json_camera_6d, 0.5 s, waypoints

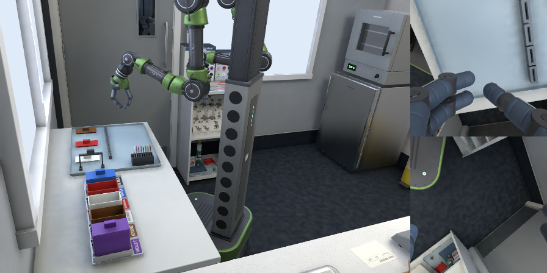R -63 -242 1954, -46 81 36, -89 -44 -13, 126, tips 0 -75 146, 12 74 147, -12 74 147. L -405 -155 1644, 4 91 42, -100 4 2, 9, tips 0 14 145, 12 -12 147, -12 -12 146. Base. Camera 746, 7 -90 -43
{"right": {"position": [-0.063, -0.242, 1.954], "rotation": [-0.054, 0.376, -0.925, -0.889, -0.441, -0.127], "gripper": 0.126, "thumb": [0.000, -0.075, 0.146], "index": [0.012, 0.074, 0.147], "middle": [-0.012, 0.074, 0.147]}, "left": {"position": [-0.405, -0.155, 1.644], "rotation": [-0.006, 0.421, -0.907, -0.999, 0.037, 0.024], "gripper": 0.009, "thumb": [0.000, 0.014, 0.145], "index": [0.012, -0.012, 0.147], "middle": [-0.012, -0.012, 0.146]}, "base": [0.000, 0.000, 0.000]}

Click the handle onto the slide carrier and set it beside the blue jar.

{"right": {"position": [-0.063, -0.242, 1.954], "rotation": [-0.054, 0.377, -0.925, -0.889, -0.441, -0.127], "gripper": 0.126, "thumb": [0.000, -0.075, 0.146], "index": [0.012, 0.074, 0.147], "middle": [-0.012, 0.074, 0.147]}, "left": {"position": [-0.426, -0.109, 1.517], "rotation": [0.647, 0.293, -0.704, -0.759, 0.331, -0.561], "gripper": 0.023, "thumb": [0.000, 0.021, 0.145], "index": [0.012, -0.020, 0.147], "middle": [-0.012, -0.020, 0.146]}, "base": [0.000, 0.000, 0.000]}
